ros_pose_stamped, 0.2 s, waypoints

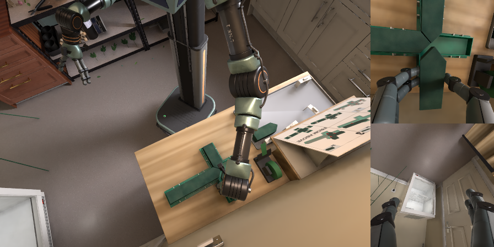R 408 -272 246, 60 1 -80, -12 99 -8, 126, tips 0 -75 146, 12 74 147, -12 74 147. L 401 562 100, -16 1 -99, -87 47 15, 42, tips 0 29 145, 12 -30 146, -12 -30 147. Base. Camera 523 492 943, -26 -26 -93, -56 82 -7
right_pose: {position: {x: 0.4085, y: -0.2721, z: 0.2458}, orientation: {x: -0.069, y: 0.946, z: -0.020, w: 0.315}}
right_gripper: {position: 0.1261}
right_thumb: {thumb_x: 0.0000, thumb_y: -0.0749, thumb_z: 0.1456}
right_index: {index_x: 0.0115, index_y: 0.0737, index_z: 0.1467}
right_middle: {middle_x: -0.0115, middle_y: 0.0737, middle_z: 0.1467}
left_pose: {position: {x: 0.4007, y: 0.5616, z: 0.1002}, orientation: {x: 0.515, y: -0.854, z: -0.046, w: 0.066}}
left_gripper: {position: 0.0415}
left_thumb: {thumb_x: 0.0000, thumb_y: 0.0290, thumb_z: 0.1445}
left_index: {index_x: 0.0115, index_y: -0.0295, index_z: 0.1465}
left_middle: {middle_x: -0.0115, middle_y: -0.0297, middle_z: 0.1465}
base: {forward: 0.0000, left: 0.0000, turn_left: 0.000}

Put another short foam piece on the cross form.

right_pose: {position: {x: 0.4084, y: -0.2722, z: 0.2459}, orientation: {x: -0.069, y: 0.946, z: -0.020, w: 0.316}}
right_middle: {middle_x: -0.0115, middle_y: 0.0736, middle_z: 0.1468}
left_pose: {position: {x: 0.3999, y: 0.5618, z: 0.1004}, orientation: {x: 0.515, y: -0.854, z: -0.047, w: 0.064}}
left_gripper: {position: 0.0267}
left_thumb: {thumb_x: 0.0000, thumb_y: 0.0055, thumb_z: 0.1370}
left_index: {index_x: 0.0115, index_y: -0.0084, index_z: 0.1406}
left_middle: {middle_x: -0.0115, middle_y: -0.0087, middle_z: 0.1405}
base: {forward: 0.0001, left: 0.0000, turn_left: 0.000}
